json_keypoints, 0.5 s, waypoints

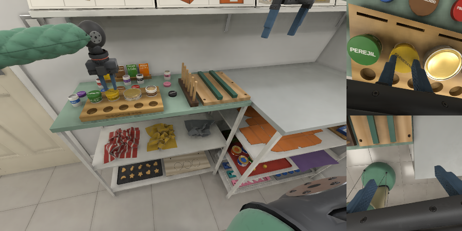R 508 -542 307, -1 0 -100, 0 -100 0, 110. L 746 59 86, 0 1 -100, -13 -99 -1, 29. Base. Camera 139 -31 398, 70 -25 -67, -34 -94 0
{"right": {"points": [508.1, -542.4, 427.1, 507.5, -477.2, 307.2, 507.5, -607.2, 306.9]}, "left": {"points": [746.1, 58.5, 206.0, 743.0, 34.7, 85.9, 749.4, 83.7, 86.1]}, "base": [0.0, 0.0, 0.000]}

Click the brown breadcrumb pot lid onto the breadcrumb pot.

{"right": {"points": [505.4, -542.7, 428.4, 505.1, -477.5, 308.6, 505.1, -607.5, 308.3]}, "left": {"points": [804.7, 47.6, 187.5, 798.3, 0.5, 67.7, 811.4, 94.1, 67.4]}, "base": [-0.2, -0.2, 0.000]}
